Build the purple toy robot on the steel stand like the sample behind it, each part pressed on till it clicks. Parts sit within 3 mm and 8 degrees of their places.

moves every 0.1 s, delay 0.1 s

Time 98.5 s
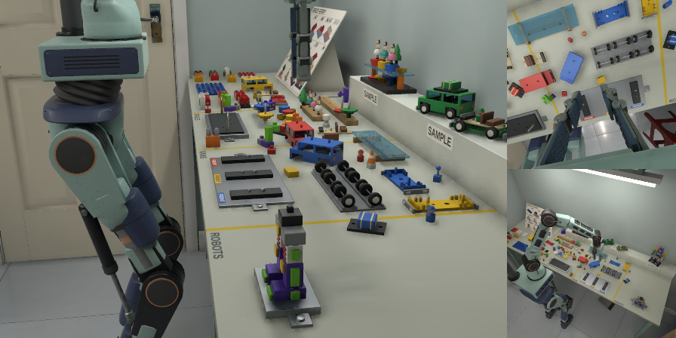C518 R519537517503600500512499401039e464419568

R520494562501501499500
R520494563501501498500
R520494562
R520494561501501499500
R520494562501501499500
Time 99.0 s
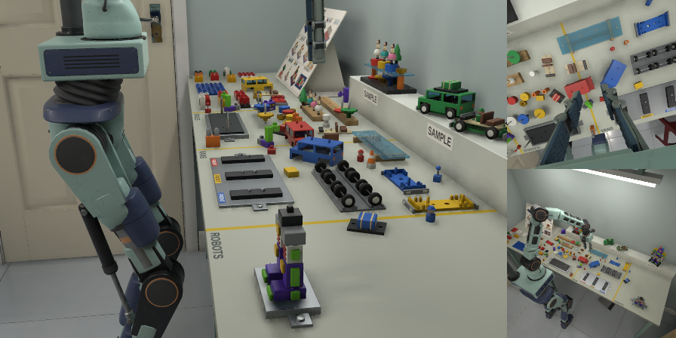C518 R530533551506600500510499401039e460415583

R519494561501501499500
R520494562501501498500
R520494562
R520494562501501498500
R519494561e504508526
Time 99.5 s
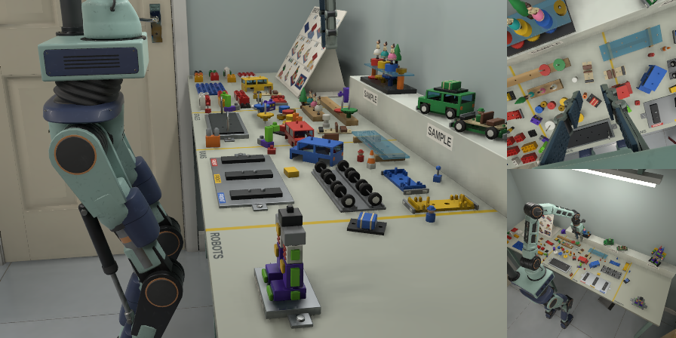C518 R540530585508600501508500400039e460415596

R519494561500501499500
R520494561500501498500
R520494561501501498500
R520494561501501498500
R520496561
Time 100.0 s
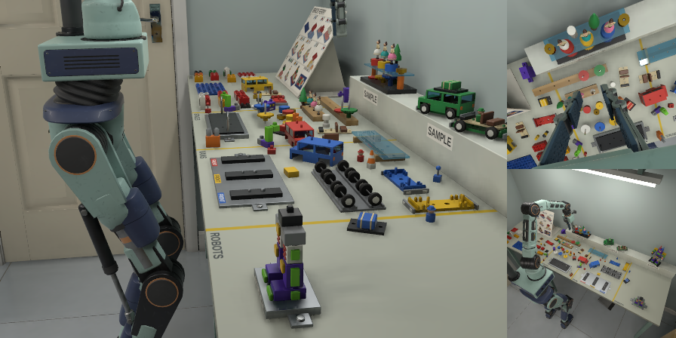C518 R550526620510599500506500400039e464422610

R520498563501501498500
R520504563
R519511562501501498500
R519521557
R518531553501501498500
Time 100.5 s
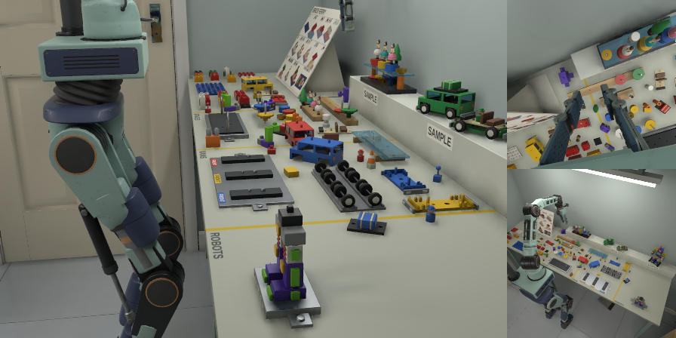C518 R561527653512599500504500400039e472436625

R514543543
R511552535
R508558523
R506556512501500498500
R503546505
